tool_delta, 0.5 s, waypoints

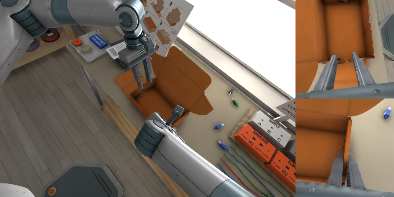R 154 566 170, 42 83 36, 64 1 -77, 9. L 34 503 339, 23 94 -24, -74 1 -68, 37. Base. Camera 601, 8 88 46, 100 -9 0

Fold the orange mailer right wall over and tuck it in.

R498519502499500500495 L581516514504526411467 B500500500
